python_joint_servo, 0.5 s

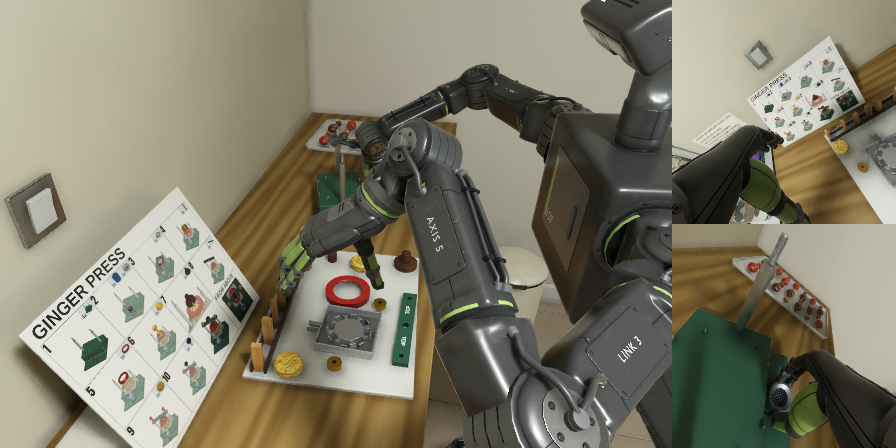R joints 94 71 -115 92 60 -90 128, 422 -538 55, 0 1 -100, -19 -98 -1, 36, tips 15 20 124, 24 70 125, 7 72 125, -10 43 56, -22 41 51. L joints 90 51 -59 121 71 -102 62, 449 195 307, 0 0 -100, -100 0 0, 96, tips 15 12 123, 21 -106 124, 4 -106 125, -13 -107 122, -28 -104 102. Torso joints 440. Base. Camera 385 726 736, 9 -84 -54, -99 -11 -1
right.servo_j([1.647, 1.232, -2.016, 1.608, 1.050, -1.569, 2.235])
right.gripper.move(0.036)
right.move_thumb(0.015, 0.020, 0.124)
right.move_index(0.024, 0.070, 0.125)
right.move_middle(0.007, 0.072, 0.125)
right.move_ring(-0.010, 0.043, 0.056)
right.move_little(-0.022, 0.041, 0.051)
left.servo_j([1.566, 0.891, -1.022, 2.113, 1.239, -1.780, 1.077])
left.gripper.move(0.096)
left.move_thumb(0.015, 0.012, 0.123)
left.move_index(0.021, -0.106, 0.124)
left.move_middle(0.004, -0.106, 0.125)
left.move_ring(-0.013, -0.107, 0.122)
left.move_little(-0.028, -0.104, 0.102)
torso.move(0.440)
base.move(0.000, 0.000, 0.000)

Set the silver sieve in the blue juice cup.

right.servo_j([1.648, 1.233, -2.015, 1.609, 1.051, -1.571, 2.232])
right.gripper.move(0.046)
right.move_thumb(0.015, 0.014, 0.125)
right.move_index(0.024, 0.076, 0.125)
right.move_middle(0.007, 0.077, 0.125)
right.move_ring(-0.010, 0.043, 0.055)
right.move_little(-0.021, 0.041, 0.051)
